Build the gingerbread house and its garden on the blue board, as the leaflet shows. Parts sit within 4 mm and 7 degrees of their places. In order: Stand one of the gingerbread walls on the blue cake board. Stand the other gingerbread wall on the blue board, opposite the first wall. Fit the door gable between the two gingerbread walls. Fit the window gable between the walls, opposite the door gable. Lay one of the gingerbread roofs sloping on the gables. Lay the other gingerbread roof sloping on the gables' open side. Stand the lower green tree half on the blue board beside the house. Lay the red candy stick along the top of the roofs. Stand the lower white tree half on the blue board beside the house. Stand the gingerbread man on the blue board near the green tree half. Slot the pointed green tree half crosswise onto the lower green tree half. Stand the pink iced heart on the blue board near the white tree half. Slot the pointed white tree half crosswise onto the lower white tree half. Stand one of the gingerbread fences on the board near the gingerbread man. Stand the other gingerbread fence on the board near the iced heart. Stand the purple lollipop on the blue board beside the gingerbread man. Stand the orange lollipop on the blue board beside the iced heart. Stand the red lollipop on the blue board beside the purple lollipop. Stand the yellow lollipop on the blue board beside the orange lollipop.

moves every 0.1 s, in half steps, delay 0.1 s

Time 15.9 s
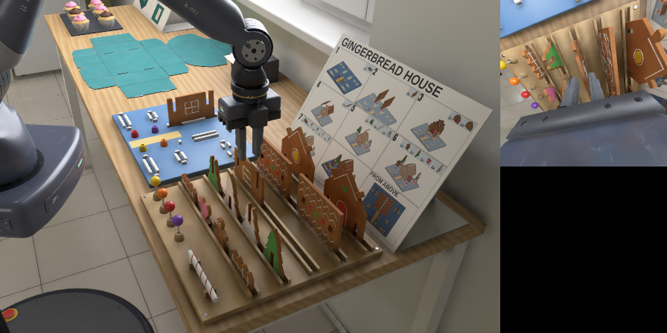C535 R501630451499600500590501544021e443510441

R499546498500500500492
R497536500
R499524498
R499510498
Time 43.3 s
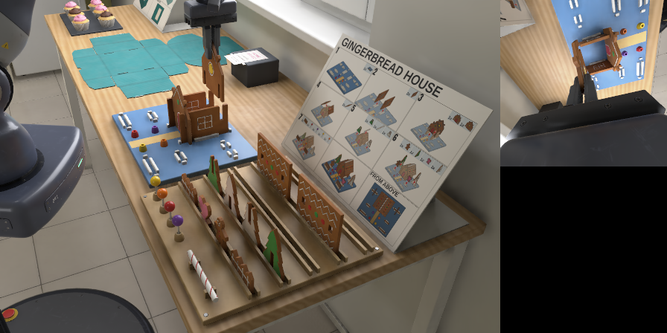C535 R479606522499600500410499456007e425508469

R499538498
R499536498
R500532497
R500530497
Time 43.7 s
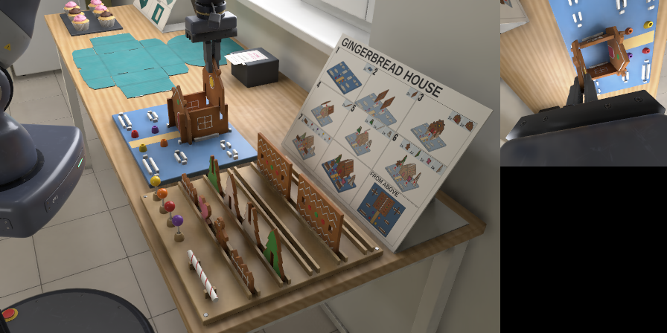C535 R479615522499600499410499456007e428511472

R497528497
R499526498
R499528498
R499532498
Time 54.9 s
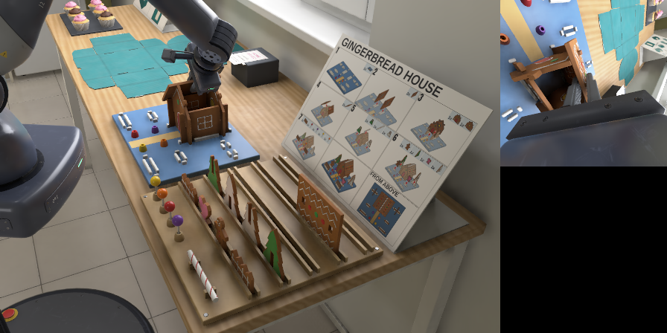C535 R466624522468571563469429563014e440514461

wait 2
R501492492
R506482482
R512468468
R518456460
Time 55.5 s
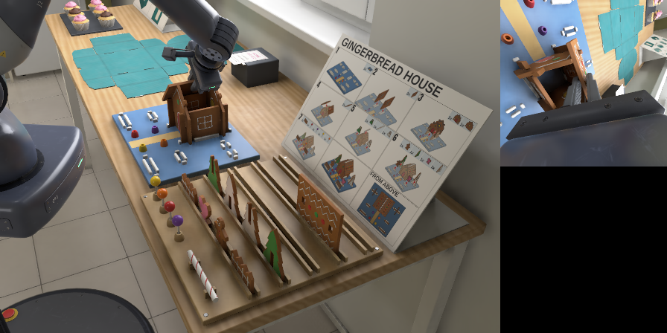C535 R467621520468571563468429563014e440513459

R521458458496506498500
R524468461492514497508
R527478461486522496500
R530486458482528494500
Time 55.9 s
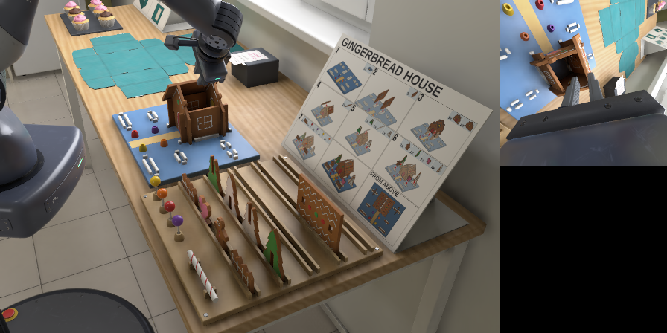C535 R472614511473574562472433568022e436508453

R534492454481532493500
R537498452481532493500
R540502449481532493500
R539506447481530493500
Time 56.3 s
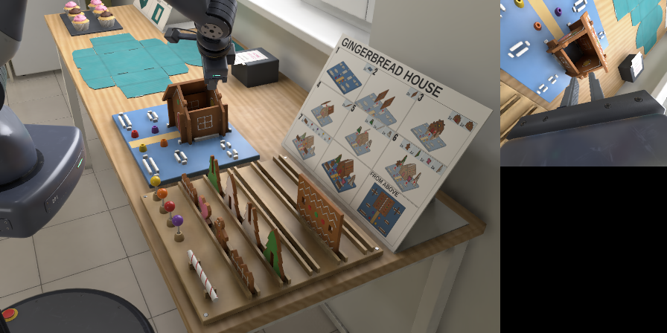C535 R480612501491583555487445582022e430503448

R538508446481530493500
R538510449481532493500
R538512449481532493500
R536514447481532493500
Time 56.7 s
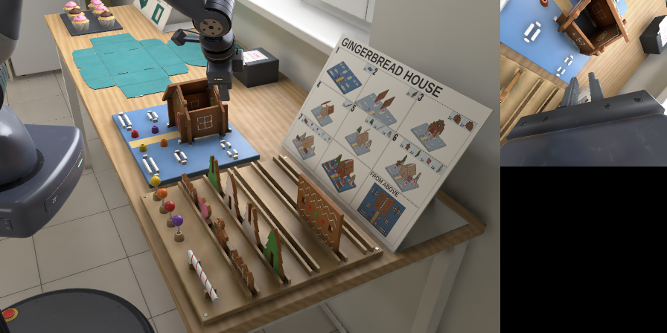C535 R489615490507590542505458590022e428501446

R538514446479532491500
R536516447479530491500
R535516446481532493500
R535516446481532493500
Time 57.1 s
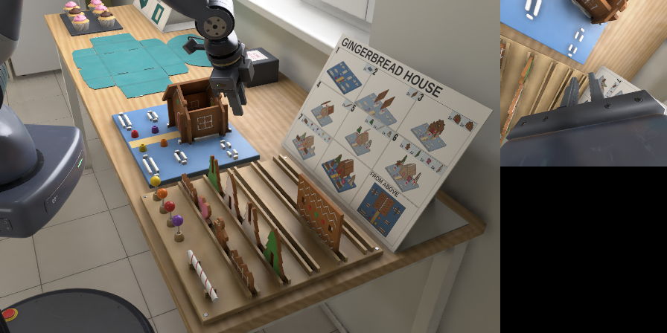C535 R497618479520595525525471592022e429502445

R537516444479532494500
R535518446479532494500
R535518446481532493500
R535516446479532491500
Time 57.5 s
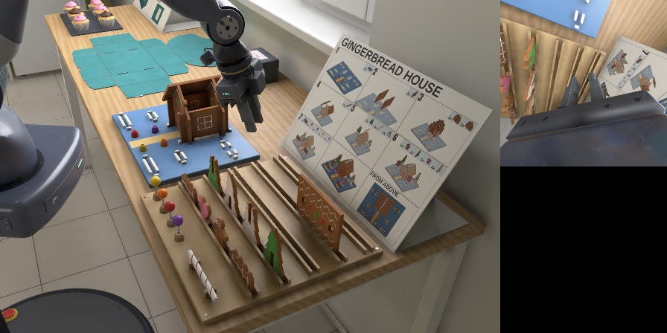C535 R505623467528596505545483587022e433504446

R534516444479532491500
R534514444481532493500
R531514444481532493500
R531514444481532493500
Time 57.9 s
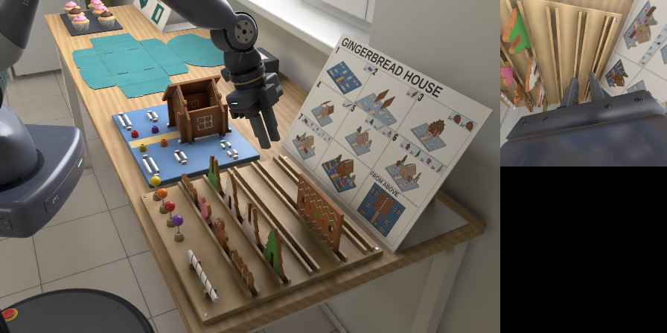C535 R513626455531594484564492576022e438508448

R532512446481532493500
R531512447479532491500
R526510451479532491500
R521508458481530493500
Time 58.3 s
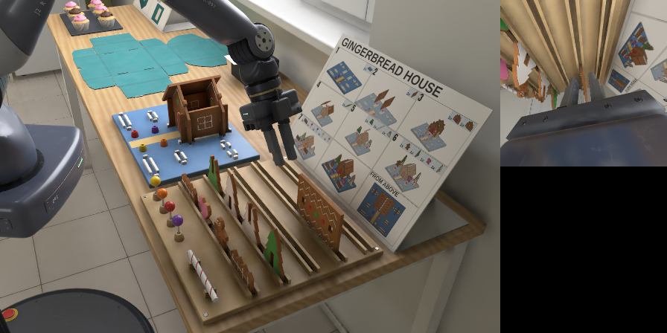C535 R520629444530588462580498559022e446515449

R515506468485526495500
R509504479489518496500
R501500489493508498500
hold
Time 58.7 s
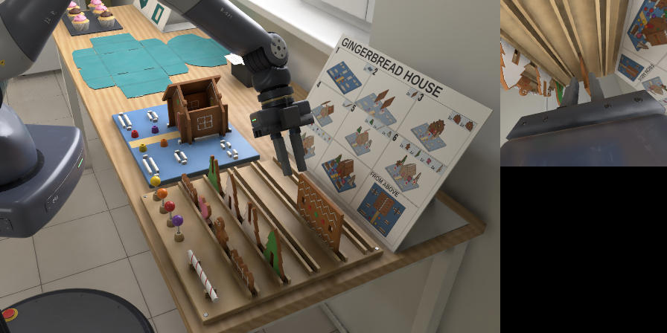C535 R524631438525582449589501545022e452521451

hold
hold
R502510493
R507522486
R509530479
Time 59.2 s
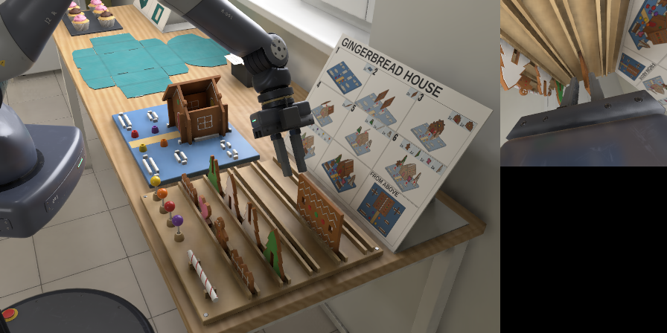C535 R524632438525582448589501545022e452522451

R507530478500500500492
R506526482
R504516489
R500506494
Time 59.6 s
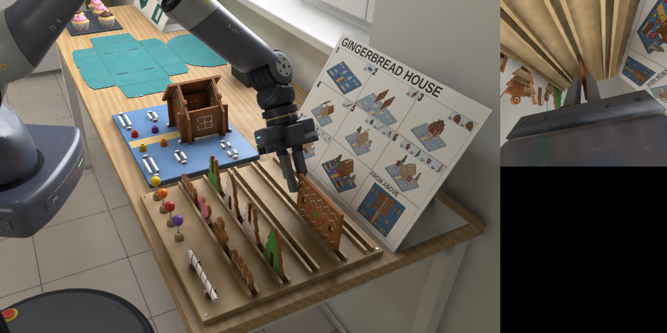C535 R526638434525582448589501545014e456526449

hold
R499498498
R499498498502500499493
hold
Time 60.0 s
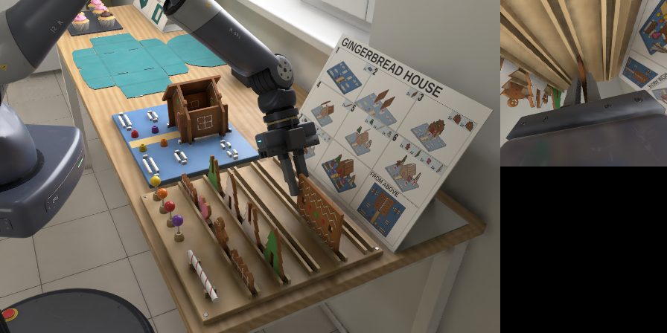C535 R526639433525582449589501545013e457527449

hold
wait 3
R499488498
R499476498
R497454497
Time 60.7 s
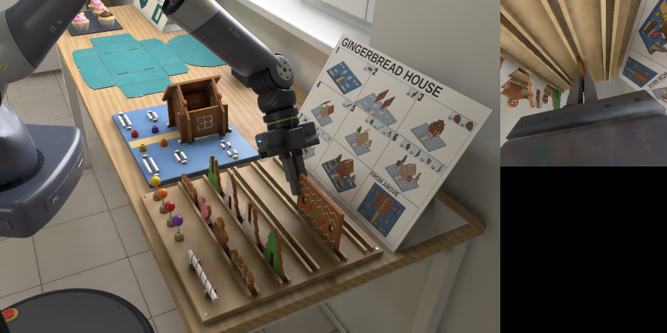C535 R526639433525582449589501545006e457527449

R496436498
R491430505496494501500
R485436513491486502500
R471446525487478503500
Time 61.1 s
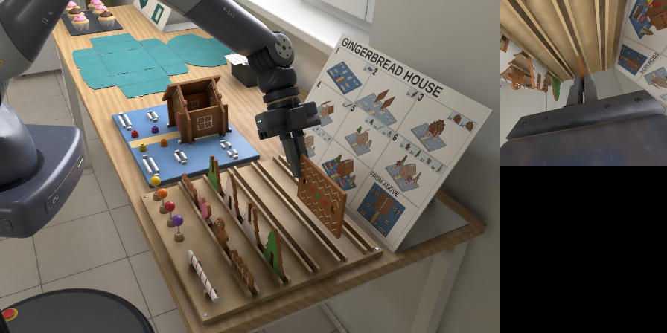C535 R526627433526582449588501547006e451520448

R458454537483470504500
R449464545481468506500
R448472547481468506500
R447480549482468507500
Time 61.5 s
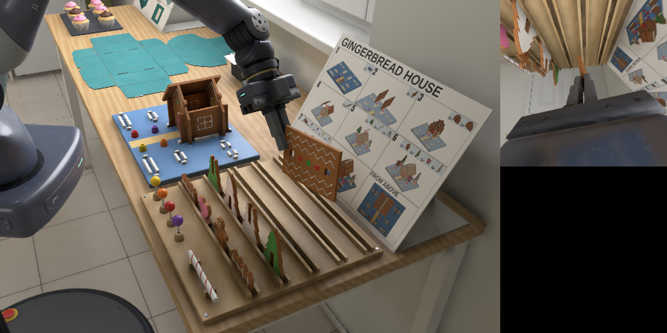C535 R518617441534577446577511563006e441511452

R445484550482468507500
R445488550481468506500
R447492552481468506500
R447494552481468506500
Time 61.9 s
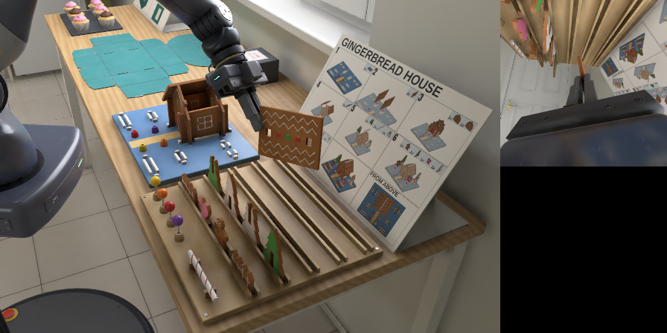C535 R506613452544571445558524578006e432507457

R447498552484468506500
R447500552484468506500
R445502550481468506500
R445506550481468506500
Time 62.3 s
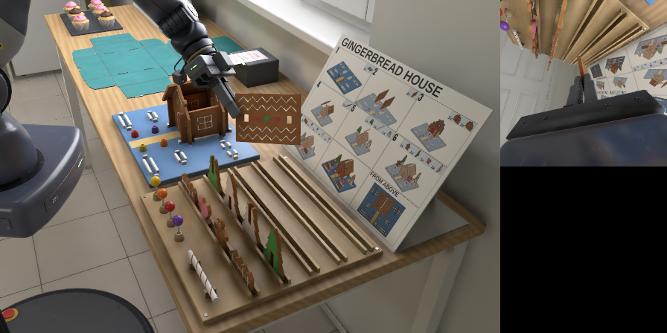C535 R495613464555566448536537586006e424504463

R445506553484468506500
R447508554482468507500
R447510552482470507500
R447512552482468507500
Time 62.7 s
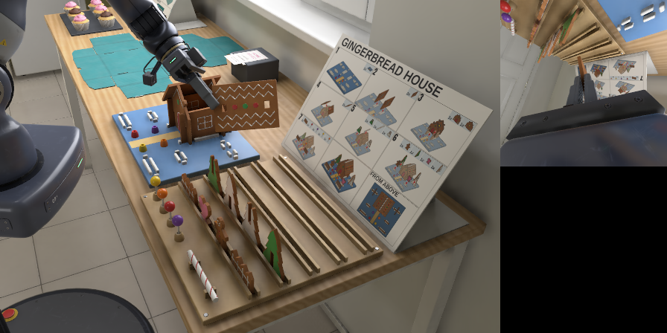C535 R483614476564562454513550586006e418504470

R447512552484468506500
R445512553483468504500
R445514553483468504500
R451514550482468507500
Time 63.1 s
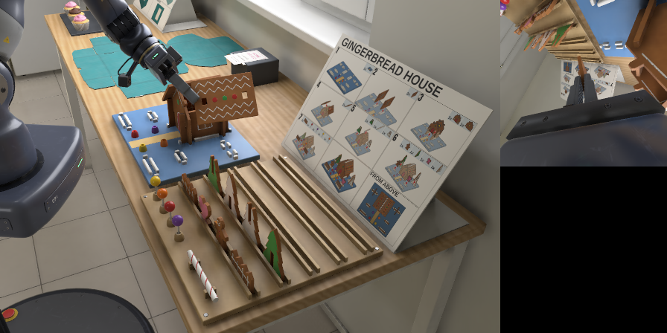C535 R471617487572559463490561578006e411506477

R459514541482468507500
R471512528485474505500
R483510517491482502500
R492506507
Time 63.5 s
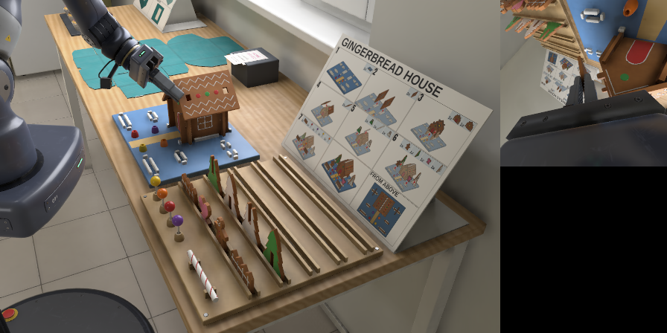C535 R462620497577558472471570565006e405508482

R497502500498498501500
hold
hold
hold
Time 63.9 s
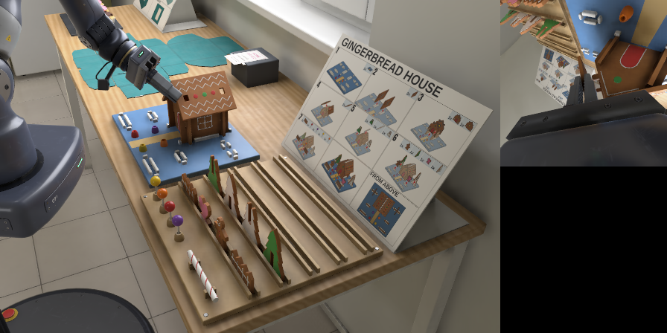C535 R461621498577558474468571562006e405508483

hold
hold
R503500497
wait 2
R499498498
hold
R497502500
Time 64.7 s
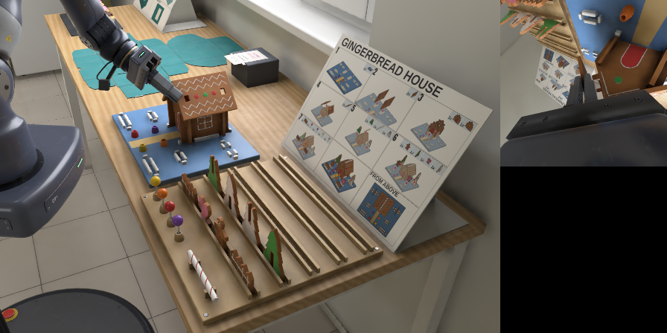C535 R461621498577558474468571563006e405508483

R495510504503498500500
R494514508
R495512507500500500500
R495510507
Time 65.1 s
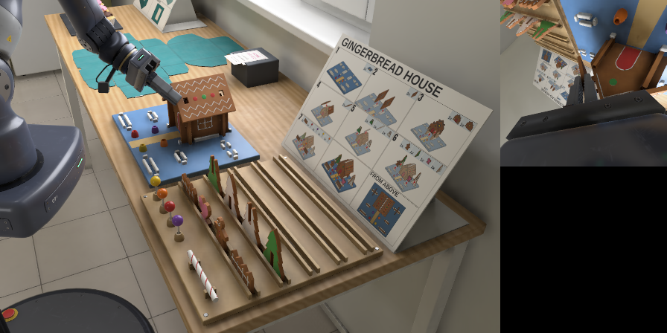C535 R460623499577559475467570563006e405509485

R495510507
R497510505
R498508504
R497504503
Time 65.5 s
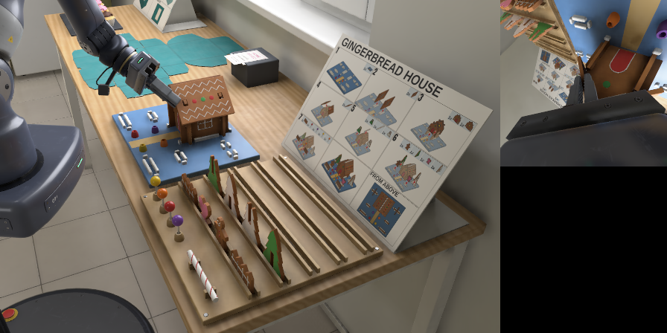C535 R460626501577559475467571563006e405511488

hold
hold
hold
R500500497500500500507
hold
